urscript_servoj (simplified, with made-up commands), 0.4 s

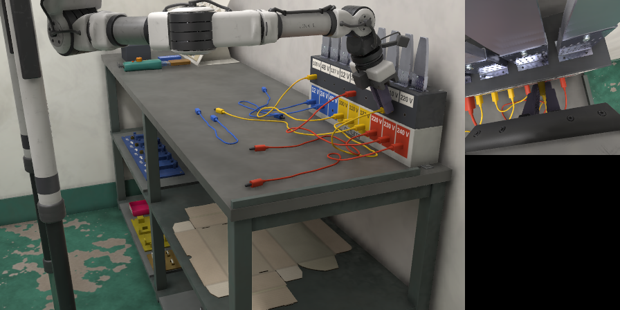R joints 67 95 -93 68 93 -63 5, 870 -358 125, 43 -4 -90, -8 -100 0, 13. Torso joints 620. Base. Camera 21 -1337 489, 39 85 -36, 91 -42 -1
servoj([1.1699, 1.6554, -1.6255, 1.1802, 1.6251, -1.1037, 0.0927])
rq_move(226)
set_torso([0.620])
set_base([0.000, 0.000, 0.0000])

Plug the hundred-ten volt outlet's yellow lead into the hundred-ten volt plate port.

servoj([1.1778, 1.6526, -1.6228, 1.1911, 1.6247, -1.0953, 0.0970])
rq_move(181)
set_base([0.000, 0.000, -0.0005])
